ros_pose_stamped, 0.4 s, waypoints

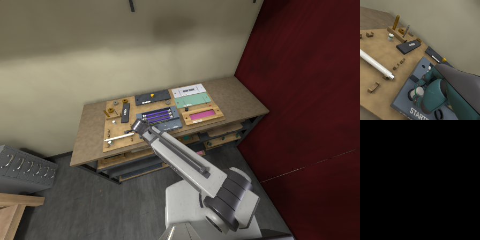R 537 400 896, 1 2 -100, 98 21 1, 13, tips 15 33 121, 24 60 122, 6 62 123, -8 29 64, -17 31 57. Base. Camera 27 166 1658, 60 -6 -80, -9 -100 0
pose: {position: {x: 0.5370, y: 0.4001, z: 0.8957}, orientation: {x: -0.630, y: -0.777, z: -0.009, w: 0.002}}
gripper: {position: 0.0126}
thumb: {thumb_x: 0.0146, thumb_y: 0.0334, thumb_z: 0.1214}
index: {index_x: 0.0243, index_y: 0.0604, index_z: 0.1225}
middle: {middle_x: 0.0064, middle_y: 0.0616, middle_z: 0.1227}
ring: {ring_x: -0.0075, ring_y: 0.0289, ring_z: 0.0641}
little: {little_x: -0.0171, little_y: 0.0311, little_z: 0.0567}
base: {forward: 0.0000, left: 0.0000, turn_left: 0.000}

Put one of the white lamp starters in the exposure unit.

pose: {position: {x: 0.5370, y: 0.4000, z: 0.8895}, orientation: {x: -0.630, y: -0.776, z: -0.011, w: 0.003}}
gripper: {position: 0.0112}
thumb: {thumb_x: 0.0147, thumb_y: 0.0323, thumb_z: 0.1214}
index: {index_x: 0.0243, index_y: 0.0605, index_z: 0.1225}
middle: {middle_x: 0.0064, middle_y: 0.0616, middle_z: 0.1226}
ring: {ring_x: -0.0075, ring_y: 0.0289, ring_z: 0.0651}
little: {little_x: -0.0165, little_y: 0.0312, little_z: 0.0576}
base: {forward: -0.0001, left: 0.0000, turn_left: 0.000}
